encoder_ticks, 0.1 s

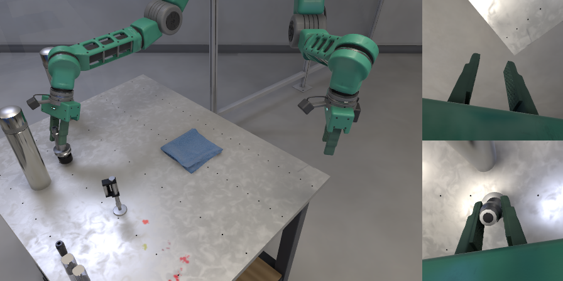R joints -3 23 9 60 163 80 145, 652 -180 84, 40 11 -91, 25 -97 0, 26. L joints 45 -50 62 98 124 142 24, 221 459 197, 0 0 -100, -82 -58 0, 40. Torso joints 367. Base. Camera 893 720 770, -54 -54 -64, -71 71 0
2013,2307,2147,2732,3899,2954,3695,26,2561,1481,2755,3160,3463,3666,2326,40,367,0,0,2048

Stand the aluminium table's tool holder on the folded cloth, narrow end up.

1996,2229,2186,2823,3880,3013,3665,0,2563,1481,2755,3160,3463,3665,2325,40,368,0,0,2048
